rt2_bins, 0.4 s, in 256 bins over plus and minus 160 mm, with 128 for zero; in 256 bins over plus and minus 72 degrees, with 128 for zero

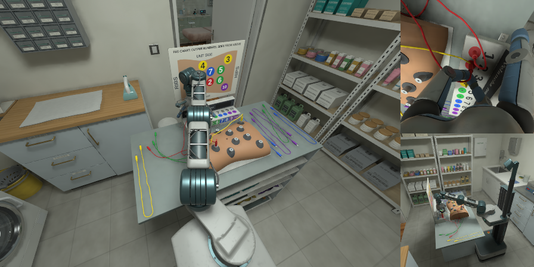R 689 -115 995, -7 -12 -99, 86 -51 0, 0, tips 0 -3 154, 115 0 146, 0 6 155, -114 0 146. Base. Camera 15 132 1570, 65 -27 -71, -38 -93 0

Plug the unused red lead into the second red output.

0 128 129 120 128 128 128 255 128 126 131 121 128 133 128 131 132 135 128 132 128 128 128
